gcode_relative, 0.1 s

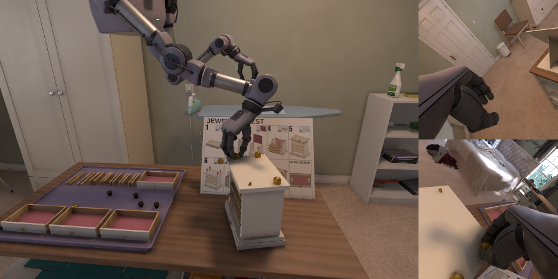R 513 -283 1028, 0 0 -100, -72 -70 0, 11, tips 15 33 124, 21 59 125, 5 60 125, -12 43 56, -28 40 51. L 447 299 1191, 11 6 -99, -99 8 -10, 25, tips 15 -27 124, 22 -67 125, 5 -66 125, -13 -67 122, -32 -68 110. Base. Camera 646 -952 1329, -30 89 -35, 95 31 -2

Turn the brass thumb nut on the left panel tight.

T1 G91 G1 X0.0 Y0.0 Z0.0 A0.0 B0.0 C0.0 S9.3
T1 M100 (thumb) -1.2 -4.1 1.1
T1 M100 (index) 0.0 3.0 1.0
T1 M100 (middle) 0.0 2.0 0.4
T1 M100 (ring) -0.1 -1.1 0.0
T1 M100 (little) -0.2 -1.1 0.0
T2 G91 G1 X0.0 Y0.0 Z0.0 A0.0 B0.0 C0.0 S24.8
